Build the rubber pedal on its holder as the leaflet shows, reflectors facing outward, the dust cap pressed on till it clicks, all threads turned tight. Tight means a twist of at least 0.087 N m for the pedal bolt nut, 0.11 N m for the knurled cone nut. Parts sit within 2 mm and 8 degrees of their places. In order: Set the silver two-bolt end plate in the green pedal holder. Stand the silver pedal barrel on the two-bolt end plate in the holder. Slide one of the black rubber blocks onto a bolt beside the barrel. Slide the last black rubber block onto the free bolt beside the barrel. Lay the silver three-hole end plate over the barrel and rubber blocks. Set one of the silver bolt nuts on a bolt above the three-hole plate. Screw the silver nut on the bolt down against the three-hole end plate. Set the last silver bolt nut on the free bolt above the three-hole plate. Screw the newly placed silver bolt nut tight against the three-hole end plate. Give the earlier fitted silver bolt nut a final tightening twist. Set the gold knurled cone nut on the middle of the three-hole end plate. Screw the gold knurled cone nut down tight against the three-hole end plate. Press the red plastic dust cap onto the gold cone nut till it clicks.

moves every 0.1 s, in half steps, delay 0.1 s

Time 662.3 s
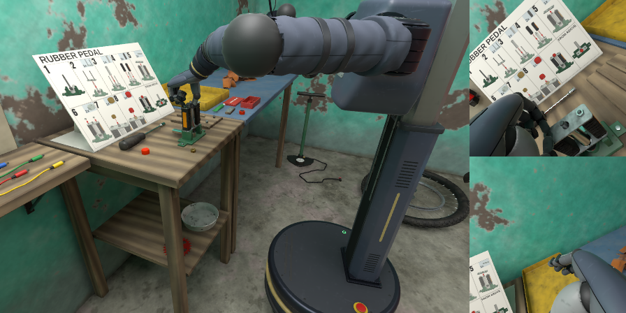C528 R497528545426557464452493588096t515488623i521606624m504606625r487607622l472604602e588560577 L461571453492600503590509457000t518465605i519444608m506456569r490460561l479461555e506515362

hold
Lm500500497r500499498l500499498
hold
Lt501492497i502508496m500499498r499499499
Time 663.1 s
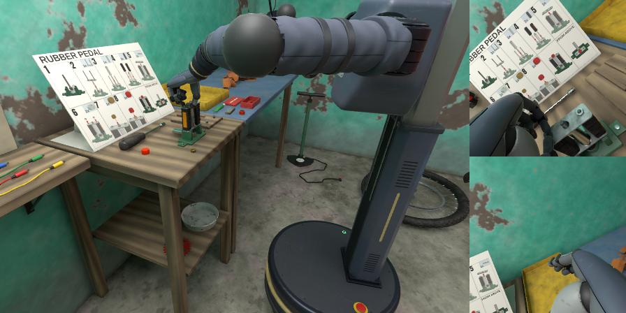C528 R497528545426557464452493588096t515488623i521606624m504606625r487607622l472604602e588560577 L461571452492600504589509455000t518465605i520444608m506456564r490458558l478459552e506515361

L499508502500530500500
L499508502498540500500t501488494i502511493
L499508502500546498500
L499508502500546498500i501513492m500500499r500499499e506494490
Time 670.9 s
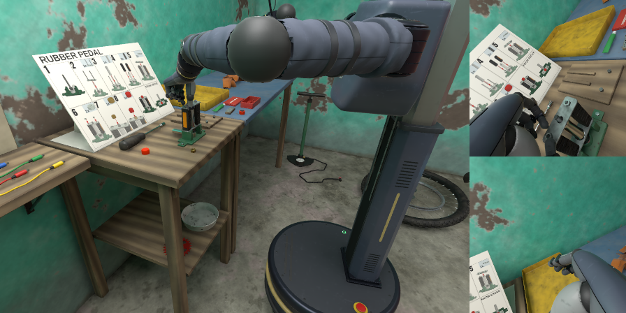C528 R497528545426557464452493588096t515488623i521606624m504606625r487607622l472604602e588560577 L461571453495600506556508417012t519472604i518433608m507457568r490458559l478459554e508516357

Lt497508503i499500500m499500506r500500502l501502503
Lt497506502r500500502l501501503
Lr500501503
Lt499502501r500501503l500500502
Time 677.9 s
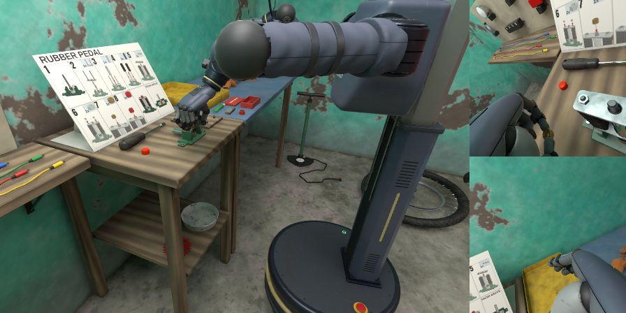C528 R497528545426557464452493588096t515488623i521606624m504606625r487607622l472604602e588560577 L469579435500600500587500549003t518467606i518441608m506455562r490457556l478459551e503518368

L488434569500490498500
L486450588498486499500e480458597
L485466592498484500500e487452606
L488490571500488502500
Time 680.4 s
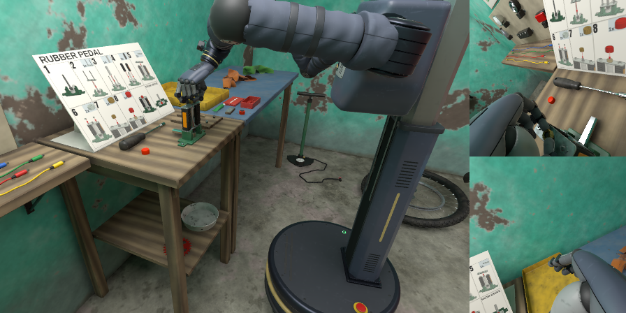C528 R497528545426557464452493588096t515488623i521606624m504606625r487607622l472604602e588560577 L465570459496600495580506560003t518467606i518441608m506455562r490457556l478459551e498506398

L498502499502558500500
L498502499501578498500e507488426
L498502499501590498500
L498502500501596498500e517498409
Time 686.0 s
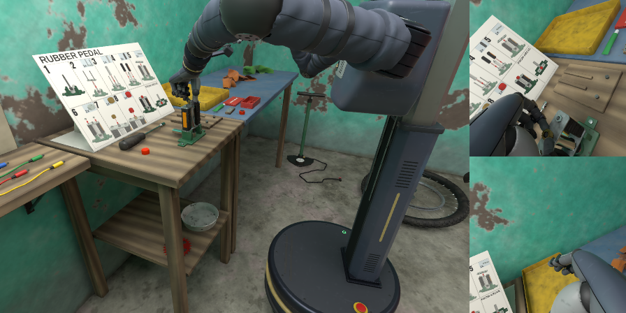C528 R497528545426557464452493588096t515488623i521606624m504606625r487607622l472604602e588560577 L465571459500600499557499418003t518467606i518441608m506456563r490458557l478459552e505502367

L499498502500566502500r500499499l500500499e493566496
L499498502500554500500
L498500500500536498500
L498498500500520500500
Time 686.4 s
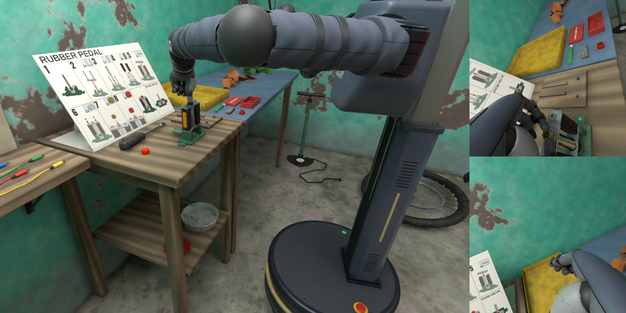C528 R497528545426557464452493588096t515488623i521606624m504606625r487607622l472604602e588560577 L464571460500600500518500402003t518467607i518441608m506455563r490457556l478458551e504512366

hold
L500498500
hold
Lt500495497i501505497
L500500500500496500500t500498499i500502499
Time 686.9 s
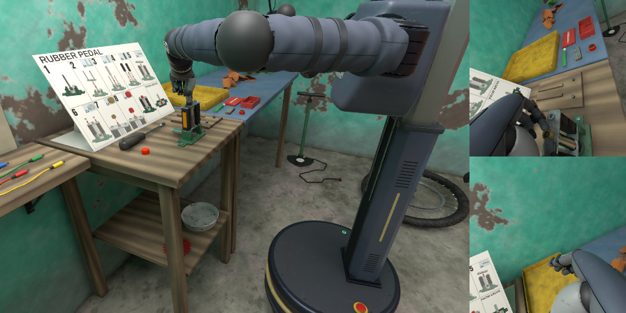C528 R497528545426557464452493588096t515488623i521606624m504606625r487607622l472604602e588560577 L464571460500600500512500401003t518467607i518441608m506455563r490457556l478458551e503514367

L500500500500490500500t500501500i500499500
L500500500500472498500t500502500i500498500
L500500498500450498500t500503501i500498500
L501500498500438500500t500502500
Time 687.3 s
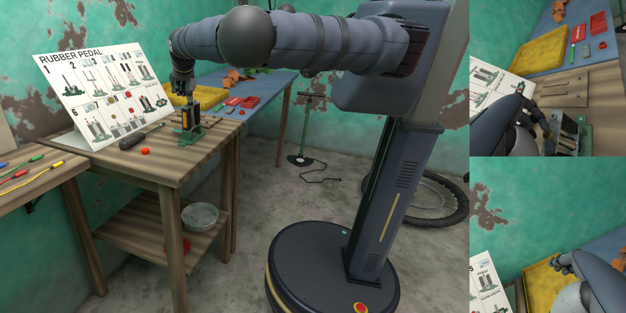C528 R497528545426557464452493588096t515488623i521606624m504606625r487607622l472604602e588560577 L464571460500600500528500404006t518469607i518440608m506455563r490457556l478458551e504513366

L502500500500434500500t500500499i500498500m500500501r500500501l500500501e502472501
L502500500500430500500m500501504r500500503l500501503
L502502500500424500500t500499500m500501507r500501503
L502500500500420500500m500500506
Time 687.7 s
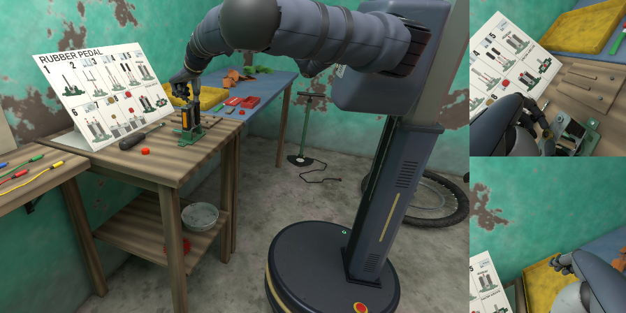C528 R497528545426557464452493588096t515488623i521606624m504606625r487607622l472604602e588560577 L465571459500600500572500430007t518469606i518438608m506456566r490458558l478459553e504506366

L502500500500414500500m500500505r500503504l501502503
L502500500500408498500m500500504r500502504l501502503e481492566
L502500500500404498500m500500503l501500502
L502500500498404500500m500500502r500500502l501500502
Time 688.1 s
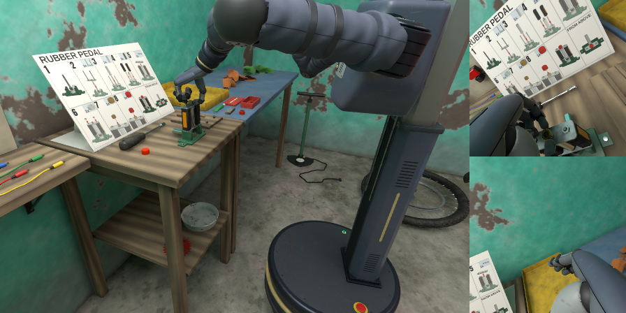C528 R497528545426557465452493588096t515488623i521606624m504606625r487607622l472604602e588560577 L465571459500600501599500490007t518469607i518437608m506457572r490460562l478461556e501505375

L502502500498412500500r500500502e487502581
L504502499498422499500r500500502l500500502
L504500499498442499500
L502500500500464498500t500499500l500500501
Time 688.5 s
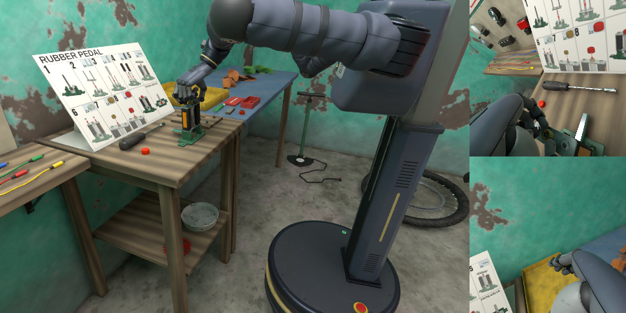C528 R497528545426557464453493588096t515488623i521606624m504606625r487607622l472604602e588560577 L465571459499600501587500550007t518469607i518437608m506457574r490460565l479461558e499505391

L502502500500482498500
hold
L500500500
hold
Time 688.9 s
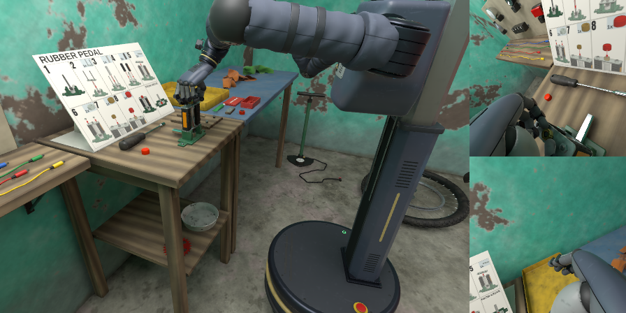C528 R497528545426557464452493588096t515488623i521606624m504606625r487607622l472604602e588560577 L466571459500600500580500560007t518469607i518437608m506457574r490460565l479461559e498507396

Li500502500r500500501l500500501
Li500505500
Li500505500
Li500501499
L500500500500502500500t500497498i501502498r500499499l500500499
Lt500494497i501504497m500500497r500500497l501500498
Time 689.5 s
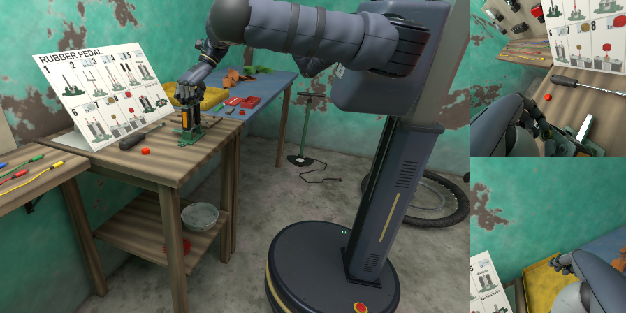C528 R497528545426557464452493588096t515488623i521606624m504606625r487607622l472604602e588560577 L465571459500600500580500560005t518469607i518440608m506457574r490460566l478461560e498507396

L500498498500502500500t500493497i501506497l501500497
L500498498500506500500m500500497r500500497
L500498498500510500500m500500497r500500497l501500497
L500498498500530500500m500500497r500500497e503488477
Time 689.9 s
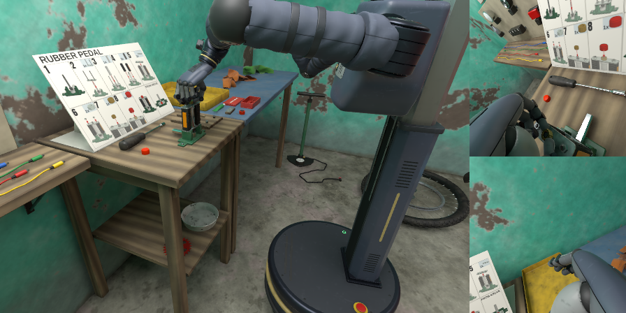C528 R497528545426557464452493588096t515488623i521606624m504606625r487607622l472604602e588560577 L465571459500600500582500557003t518467606i518441607m506457570r490460562l479461557e498506395

L498498499500558500500m500500497r500500497l500499498
L498498499500584500500m500500497r500500497l500500498
L496498499500602500500e515496410
L496498499502610500500m500500497r500499498l500499498
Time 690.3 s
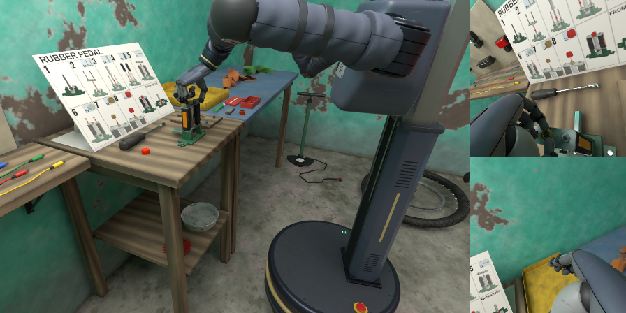C528 R497528545426557464452493588096t515488623i521606624m504606625r487607622l472604602e588560577 L465571459501600499600499500003t518467606i518442607m506456566r490460559l479461553e500505380

L498498500502608500500e523502416
L498498500502598500500e521492441
L497498503502582501500t500494498i501506498m500499499r499499499l500499499
L499498502502572501500
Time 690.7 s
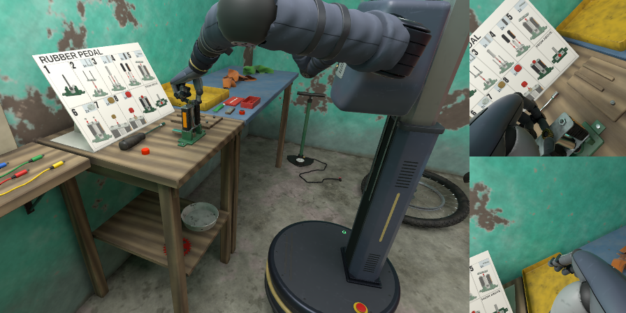C528 R497528545426557464452493588096t515488623i521606624m504606625r487607622l472604602e588560577 L465571459500600499574499433003t518467606i518441607m506456564r490459557l479459552e504504367

L498498500502570500500
L499498502502570500500t500494497i501506497m500499499r500498499l500499499
L499498502502568500500e493552504
L499498502502556500500e492560508
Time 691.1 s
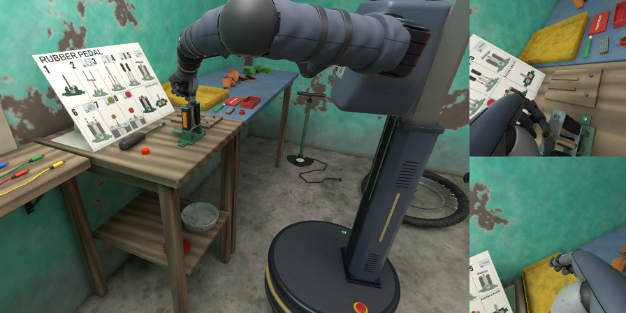C528 R497528545426557464452493588096t515488623i521606624m504606625r487607622l472604602e588560577 L464571460500600499536499407003t518466607i518441608m506455563r490458556l478458551e504508365

L499498502502538500500
L500498500501520498500
L500498500
Lt499495497i501505497
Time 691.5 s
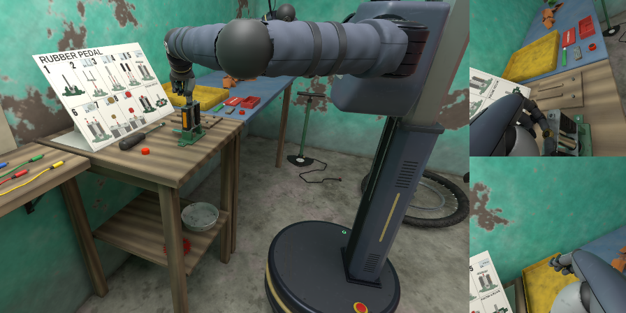C528 R497528545426557464452493588096t515488623i521606624m504606625r487607622l472604602e588560577 L464571460500600500512500401003t519466606i518441608m506455562r490457556l478458551e503517367

L500498500500500500500t499497498i500503498
Lt499498499i500502499m500501501r500500501l500501501
L500498500500496500500t500499500i500501500m500500501l500500501
L500498500500490500500t500501500i500501500m500499500r500500499l500499500
L500500500500472500500t500502500i500499500m500499499r500500499l500499499
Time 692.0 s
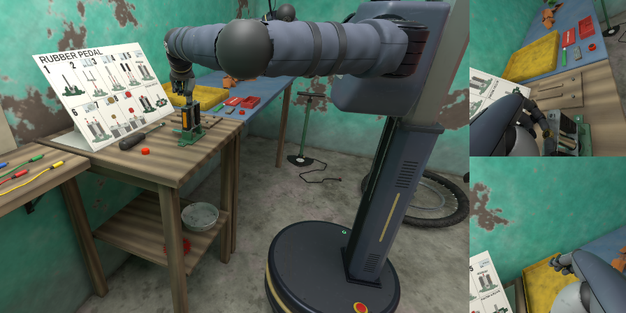C528 R497528545426557464452493588096t515488623i521606624m504606625r487607622l472604602e588560577 L464571460500600500513500401004t518467607i518441608m506455563r490457557l478458551e503517367

L500500498500450500500i500498499
L501500498500436500500t500501500
L502500500500432500500e502476500
L502500500500428500500
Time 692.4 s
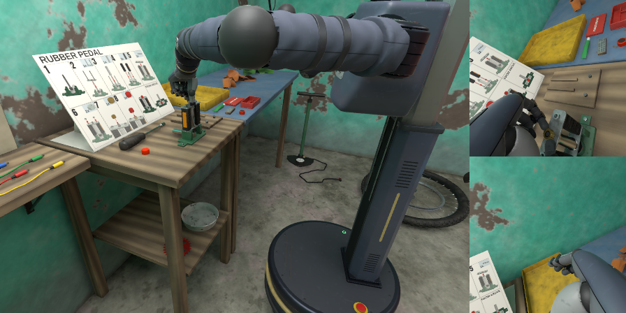C528 R497528545426557464452493588096t515488623i521606624m504606625r487607622l472604602e588560577 L464571459500600500551500414008t518469607i518439608m506454562r490457556l478457550e505511364

L502500500500422498500i500499500m500501501r500500501l500501501
L502500500500416498500t500499499m500501505r500502503
L501500498498408500500m500501506r500502506l501501503
L502502500498404500500t499499500m500500506r500500504l501501504
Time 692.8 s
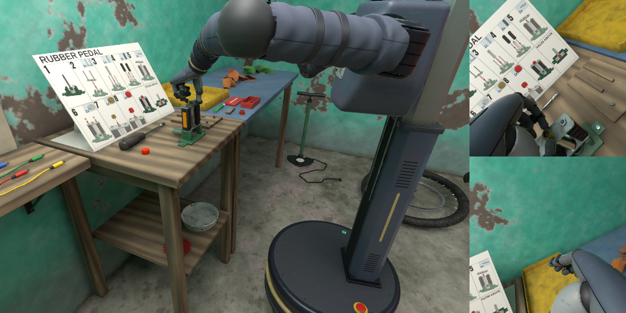C528 R497528545426557464452493588096t515488623i521606624m504606625r487607622l472604602e588560577 L465571459501600500587499451007t518469607i518438608m506455564r490458557l477458551e503509369

L502502501500404500500m500501505r500500504e480498577
L502502500498406500500
L502500500498414499500l500500502
L504500501498426499500t500499499r500501501e492508568
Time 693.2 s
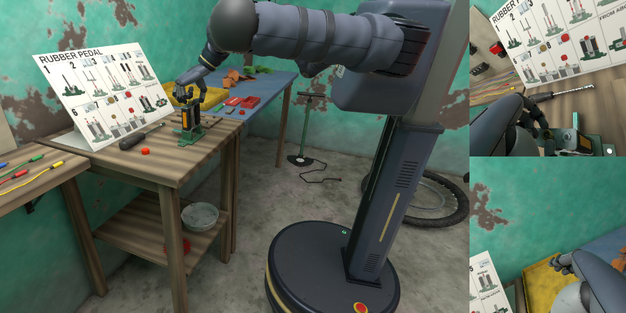C528 R497528545426557464452493588096t515488623i521606624m504606625r487607622l472604602e588560577 L465571459500600501596500528007t517469607i518438608m506457571r490459563l478459555e498510388

L502502500498448499500
L502502500498468499500l501501501
L502502500500484498500t501499499
hold
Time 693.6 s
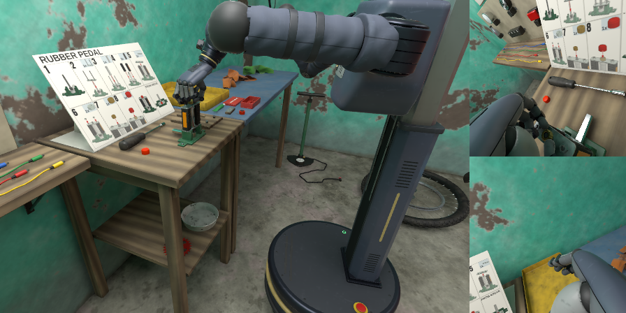C528 R497528545426557464452493588096t515488623i521606624m504606625r487607622l472604602e588560577 L465571459500600500581500558006t517469606i518438608m506457571r490460564l478460557e498511395

hold
Lt500499500
Lt500500501i500503500m500500503r500500502l500501502
Li501505500
L500498498r500500502
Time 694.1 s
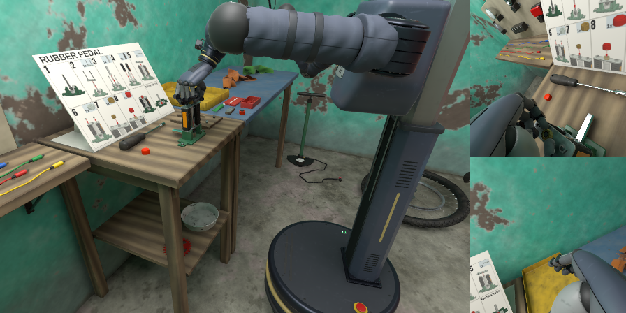C528 R497528545426557464452493588096t515488623i521606624m504606625r487607622l472604602e588560577 L465571459500600500580500560005t518469606i518439608m507457573r490460565l479461558e498511395

Lt500499499i500501499
L500500500500502500500t500496498i500502498m500500499r500500499
Lt500493497i500504497m500500497r500500497l501500498
L500500500500502500500t500493497i501505497
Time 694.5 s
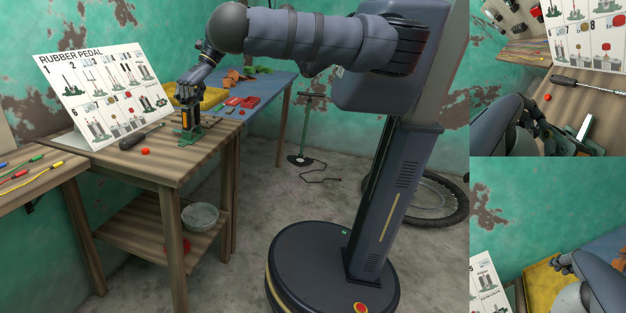C528 R497528545426557464452493588096t515488623i521606624m504606625r487607622l472604602e588560577 L465571459500600500581500559004t518468606i518441607m507457574r490460565l479461559e498511395

L500498498500506500500i501505498m500500497r500500497l501499497
L500498498500512500500m500500497r500500497
L500498498500536500500m500500497r500500497l501500498e503490468
L498500499500564500500m500500497r500500497l500500498
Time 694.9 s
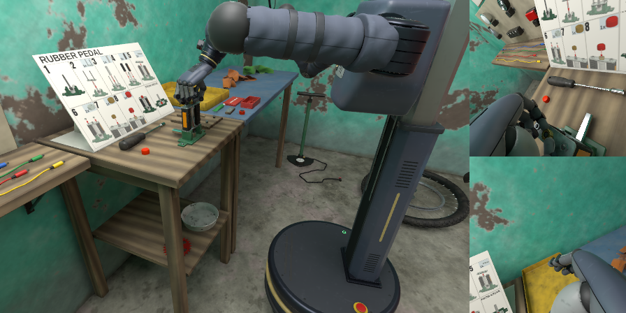C528 R497528545426557464452493588096t515488623i521606624m504606625r487607622l472604602e588560577 L465571459501600500585500552003t518467606i518441607m507456569r490460561l479460556e498511394

L498500499500588500500m500500497r500500497l500500498e511488425
L496500499502606500500
L496498501502612500500m500500497r500499498l500499498e522502406
L498498500502610500500e524496422
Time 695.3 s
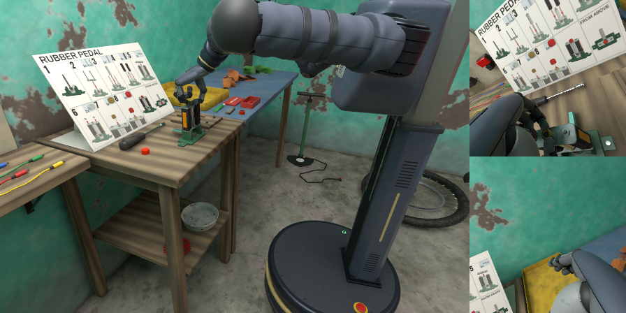C528 R497528545426557464452493588096t515488623i521606624m504606625r487607622l472604602e588560577 L465571459501600499599499485003t518467606i518441607m507456566r491460559l479460553e500509378

L498498500502598501500e521492443
L498498500502582501500m500499498r499499499l500499499
L498498500502574500500
L499498502502572500500
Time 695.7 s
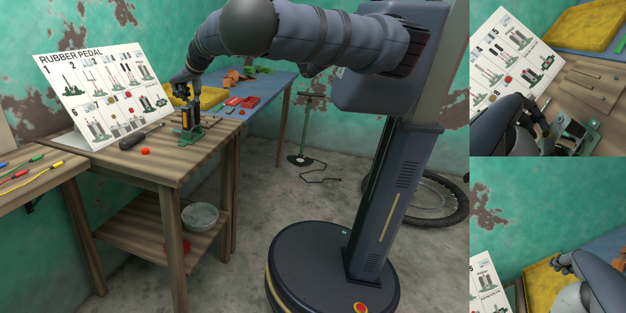C528 R497528545426557464452493588096t515488623i521606624m504606625r487607622l472604602e588560577 L465571459500600499566499424003t518467606i518441608m507456563r490459557l478459552e504508366

L499498502502572500500i501506497r500499499
L499498502502564500500
L499498502502548500500
L499498502501530498500
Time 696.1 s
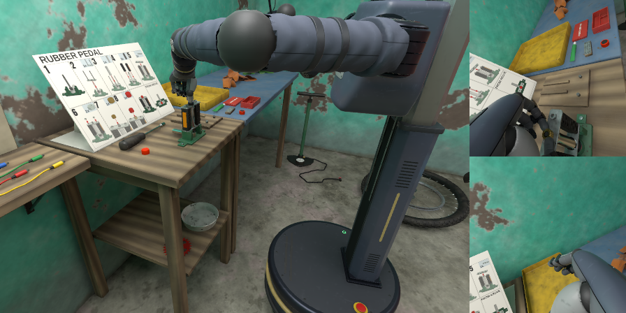C528 R497528545426557464452493588096t515488623i521606624m504606625r487607622l472604602e588560577 L464571460499600499522499402003t518467606i518441608m507455563r490458556l478459551e504514365

hold
L500498500500504500500
hold
hold
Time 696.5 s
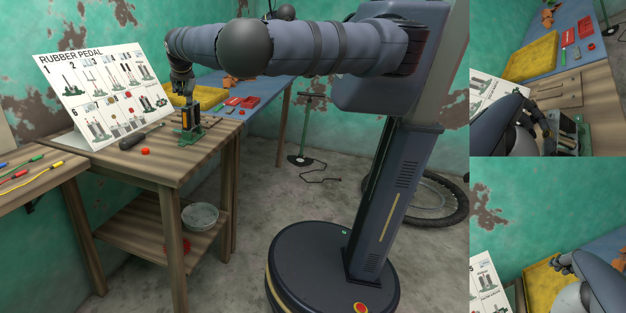C528 R497528545426557464452493588096t515488623i521606624m504606625r487607622l472604602e588560577 L464571460499600500512500401003t518467606i518441608m507455563r490458556l478459551e503516367

hold
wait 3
L498496500500494500500t500496498i501503498r500499500
L498496500500486500500t500499500i500501500r500500499
L500498500500466500500t500501500i500499500r500501500
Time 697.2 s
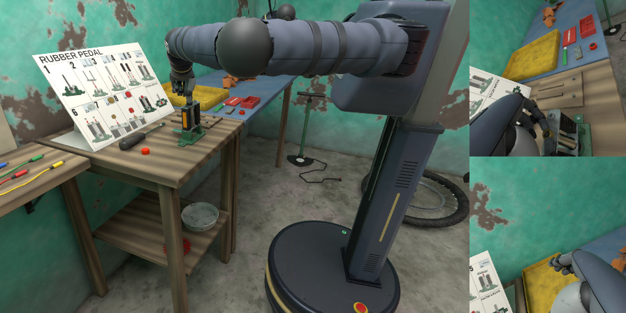C528 R497528545426557464452493588096t515488623i521606624m504606625r487607622l472604602e588560577 L464571460500600499515500401003t518467606i518441608m507455563r490458556l478459551e503516367

L500498500500446500500t500502500i500498500r500501500
L501498498500436500500i500498500
L503500497500432500500t500501499r500499500e502480500
L502502500500426500500
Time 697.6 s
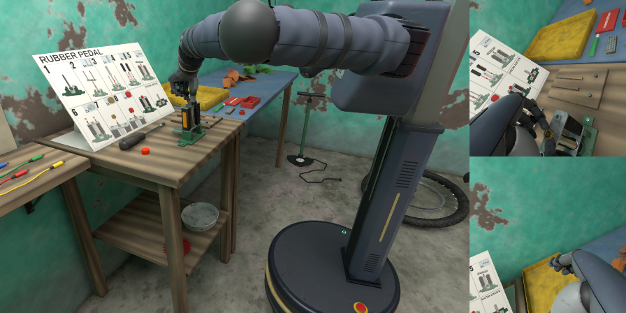C528 R497528545426557464452493588096t515488623i521606624m504606625r487607622l472604602e588560577 L464570459500600499553500415007t518469607i518439608m507455563r490459556l478459551e505511365

L502502500500420500500t500499500
L502500500500414500500
L502500500500408500500i500499500m500501502r500501502l500501501
L502500500500406500500m500501504e480494569
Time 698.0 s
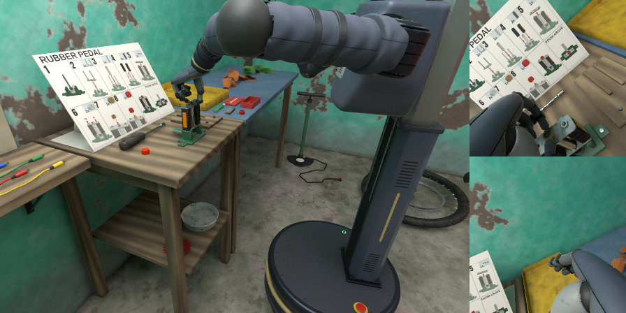C528 R497528545426557464452493588096t515488623i521606624m504606625r487607622l472604602e588560577 L465571459500600500593500462006t518469607i518439608m507455563r490458556l478459551e503509369

L502502500500404498500l500500502
L502502500498406499500r500500502l500500502
L502502500498416499500t500499499e488502579
L502500500498430500500
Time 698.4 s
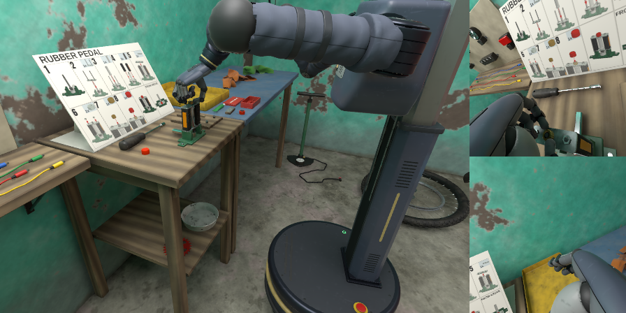C528 R497528545426557465452493588096t515488623i521606624m504606625r487607622l472604602e588560577 L465571459500600501595500531006t518469607i518438608m507456566r490459559l478459554e499509385

L502500500498452500500
L502502500500472498500
L501502498500486498500
hold
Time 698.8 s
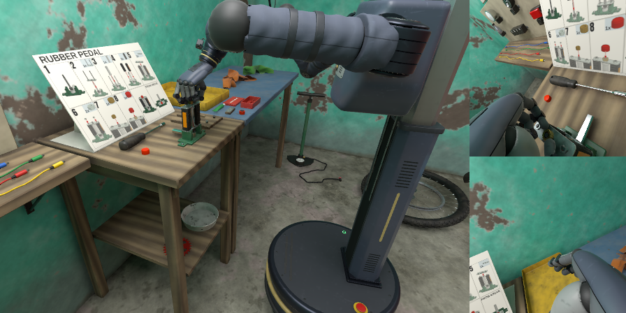C528 R497528545426557464452493588096t515488623i521606624m504606625r487607622l472604602e588560577 L465571459500600500580500560006t518469606i518438608m507456567r490459560l478459554e498510395

hold
L500502500t499500500i500505500m500500508r500501506l501502506
L500502500500502498500
Li500505500
